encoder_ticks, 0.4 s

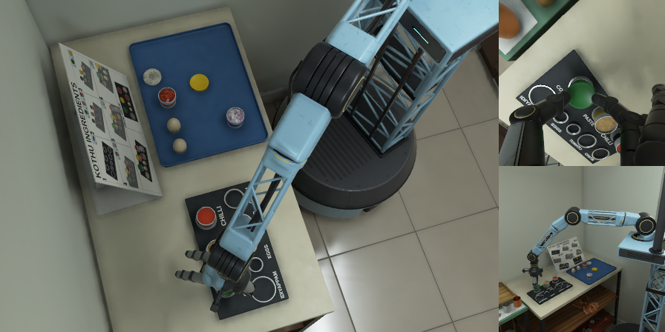R joints -21 80 1 60 -1 38 81, 839 301 86, 3 0 -100, 52 -85 1, 36, tips 0 -32 175, 30 121 160, 0 28 176, -30 119 162. Torso joints 825. Camera 1029 518 1702, -25 -26 -93, -81 59 6
1809,2960,2054,2730,2031,2484,2969,36,0,-32,175,30,121,160,0,28,176,-30,119,162,825

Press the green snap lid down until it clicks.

1811,2956,2058,2736,2033,2483,2965,72,0,-47,176,30,124,156,0,46,178,-30,125,157,826
